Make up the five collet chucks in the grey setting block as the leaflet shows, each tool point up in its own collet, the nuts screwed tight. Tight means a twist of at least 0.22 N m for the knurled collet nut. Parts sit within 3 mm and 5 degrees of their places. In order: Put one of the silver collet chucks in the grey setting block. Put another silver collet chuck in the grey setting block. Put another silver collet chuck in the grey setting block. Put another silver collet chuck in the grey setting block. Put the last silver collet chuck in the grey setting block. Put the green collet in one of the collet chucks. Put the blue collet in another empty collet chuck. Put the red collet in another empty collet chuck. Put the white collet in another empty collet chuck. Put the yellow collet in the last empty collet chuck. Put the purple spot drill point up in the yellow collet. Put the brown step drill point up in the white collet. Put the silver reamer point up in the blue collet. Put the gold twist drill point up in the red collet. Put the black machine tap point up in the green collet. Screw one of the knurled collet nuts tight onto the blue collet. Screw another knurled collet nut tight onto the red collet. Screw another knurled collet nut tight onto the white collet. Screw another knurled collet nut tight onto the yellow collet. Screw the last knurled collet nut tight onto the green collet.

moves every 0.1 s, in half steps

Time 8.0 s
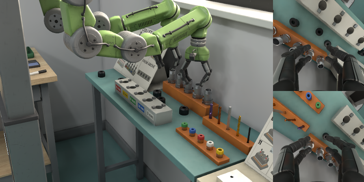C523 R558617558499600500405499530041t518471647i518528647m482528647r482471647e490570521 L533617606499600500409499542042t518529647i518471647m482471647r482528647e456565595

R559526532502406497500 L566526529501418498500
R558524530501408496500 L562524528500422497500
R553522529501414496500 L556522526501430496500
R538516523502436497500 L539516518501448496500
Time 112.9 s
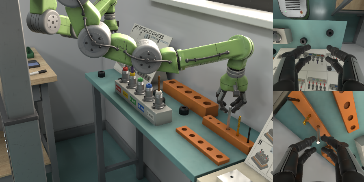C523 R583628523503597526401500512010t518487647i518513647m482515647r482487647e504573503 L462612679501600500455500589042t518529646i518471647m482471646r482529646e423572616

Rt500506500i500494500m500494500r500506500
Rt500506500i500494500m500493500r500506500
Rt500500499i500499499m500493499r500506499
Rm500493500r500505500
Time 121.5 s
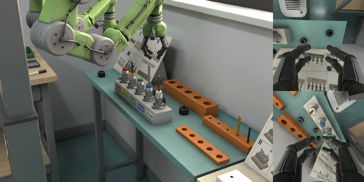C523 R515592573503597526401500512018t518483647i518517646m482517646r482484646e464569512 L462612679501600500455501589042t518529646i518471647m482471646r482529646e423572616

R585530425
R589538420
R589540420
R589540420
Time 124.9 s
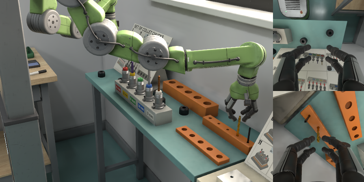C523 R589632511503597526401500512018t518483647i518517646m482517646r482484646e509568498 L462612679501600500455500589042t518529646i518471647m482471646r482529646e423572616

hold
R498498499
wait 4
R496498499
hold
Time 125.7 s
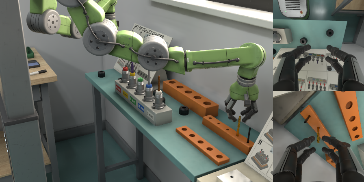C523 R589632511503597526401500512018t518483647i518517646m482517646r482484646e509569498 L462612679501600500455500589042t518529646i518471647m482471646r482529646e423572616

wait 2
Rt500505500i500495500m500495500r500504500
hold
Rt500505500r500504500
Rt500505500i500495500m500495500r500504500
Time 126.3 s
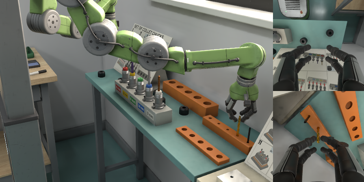C523 R589632511503597526401500512009t518488647i518513646m482513646r482487646e509569498 L462612679501600500455500589042t518529646i518471647m482471646r482529646e423572616

Rt500505500i500495500m500495500r500504500
Rt500505500i500495500m500495500r500504500
Rt500500499i500500499m500495500r500504500
Ri500500499m500496500r500504500
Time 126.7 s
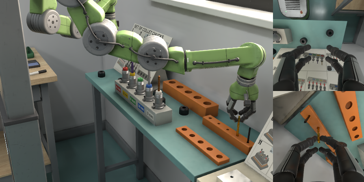C523 R589632511503597526401500512005t518491648i518512648m482507647r482491646e509569498 L462612679501600500455500589042t518529646i518471647m482471646r482529646e423572616

Rm500497500r500504500
R498498499t500505498i500494498m500496498r500503498
Rt500509497i500489496m500492495r500508496
Rt500511496i500485494m500487493r500512494
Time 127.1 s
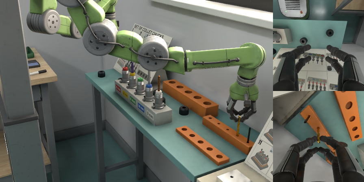C523 R589632511503597526401500512004t518491646i518511647m482506647r482493646e509569498 L462612679501600500455500589042t518529646i518471647m482471646r482529646e423572616

Ri500485494
hold
hold
R497490500
R497474500
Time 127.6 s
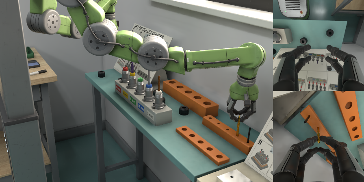C523 R589632511503597526401500512003t518492646i518511647m482505646r482494646e509568498 L462612679501600500455500589042t518529646i518471647m482471646r482529646e423572616

R497448500
R497418500
R488410511
R472426529
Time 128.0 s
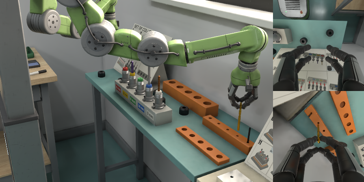C523 R588617512504597526401501512003t518492646i518511647m482505646r482494646e509565498 L462612679501600500455500589042t518529646i518471647m482471646r482529646e423572616

R452452554
R434470577
R420482592
R416486597
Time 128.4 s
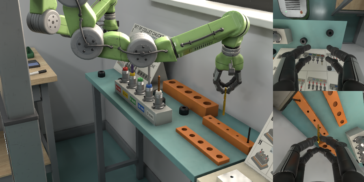C523 R576609527504597525401501512003t518492646i518511647m482505646r482494646e498568504 L462612679501600500455500589042t518529646i518471647m482471646r482529646e423572616

R419486596
R419486596
R417486595
R417486595
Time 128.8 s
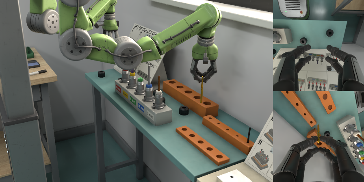C523 R558606547504597525401501513003t518492646i518511647m482505646r482494646e486572511 L462612679501600500455500589042t518529646i518471647m482471646r482529646e423572616

R417486595
R417486595
R418486593
R420484595
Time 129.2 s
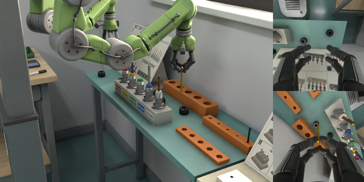C523 R541603568504597525401501512003t518492646i518511647m482505646r482494646e478574516 L462612679501600500455500589042t518529646i518471647m482471646r482529646e423572616

R418486593e476500530
R418486593e480498532
R418484593e483496535
R420484592
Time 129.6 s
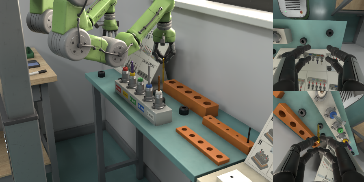C523 R524601588504597525401501513003t518492646i518511647m482505646r482494646e473574523 L462612679501600500455500589042t518529646i518471647m482471646r482529646e423573616

R420484592
R420484592
R420486592
R420486592
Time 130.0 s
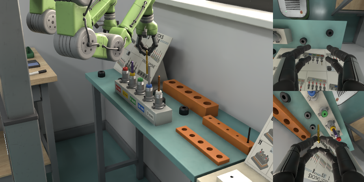C523 R507598608504597525401501512003t518492646i518511647m482505646r482494646e470573534 L462612679501600500455500589042t518529646i518471647m482471646r482529646e423572616

R421484593
R420484592
R425486586
R432488576
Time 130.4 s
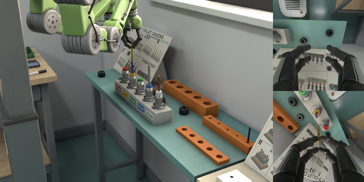C523 R490595628504597524401500512003t518492646i518511647m482505646r482494646e466569547 L462612679501600500455500589042t518529646i518471647m482471646r482529646e423573616

R450498557
R474514530
R491518508
R498508499
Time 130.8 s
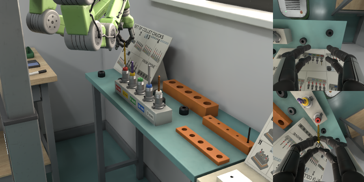C523 R483597637503597525401500512003t518492646i518511647m482505646r482494646e464568553 L462613679501600500455500589042t518529646i518471647m482471646r482529646e423572616

R501500496503500500500
hold
hold
R497502490
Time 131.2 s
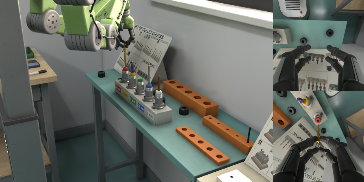C523 R483597637503597526401500512003t518492646i518511647m482505646r482494646e464568552 L462612679501600500455500589042t518529646i518471647m482471646r482529646e423572616

R498504483
R499506476
R500504477
R500502484
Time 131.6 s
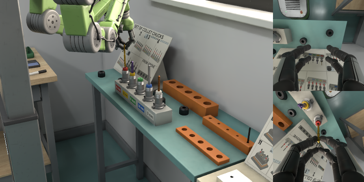C523 R483599633503596526401500512003t518492646i518511647m482505646r482494646e463571549 L462612679501600500455500589042t518529646i518471647m482471646r482529646e423572616

hold
hold
hold
hold
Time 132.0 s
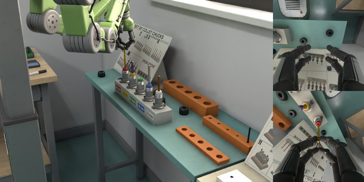C523 R483599633503597526401500512003t518492646i518511647m482505646r482494646e463571549 L462612679501600500455500589042t518529646i518471647m482471646r482529646e423572616

hold
R499500494
R501500493
hold
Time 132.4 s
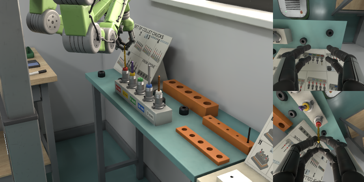C523 R483599633503597526401500512003t518492646i518511647m482505646r482494646e463571548 L462612679501600500455500589042t518529646i518471647m482471646r482529646e423572616

hold
hold
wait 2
R497500498
R498504496
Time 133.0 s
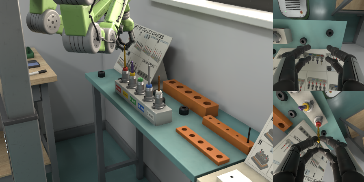C523 R483599633503597526401500512003t518492646i518511647m482505646r482494646e463571548 L462612679501600500455500589042t518529646i518471647m482471646r482529646e423572616

R500506497
R500508497
hold
hold
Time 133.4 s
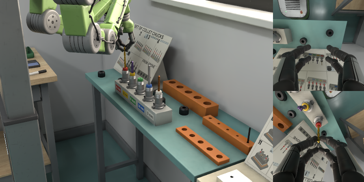C523 R483601633503597526401500512003t518492646i518511647m482505646r482494646e463572548 L462612679501600500455500589042t518529646i518471647m482471646r482529646e423572616

hold
R498508496
R500518497
R500524497
R500526497
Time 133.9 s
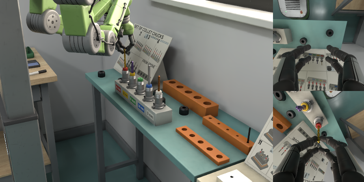C523 R483604633503597526401500512003t518492646i518511647m482505646r482494646e463573547 L462612679501600500455500589042t518529646i518471647m482471646r482529646e423572616

R498526496
R498522496t500507497i500489496m500491496r500508496
Rt500502499i500496499m500497499r500503499
R500502497t500499500i500501500m500501500r500499500
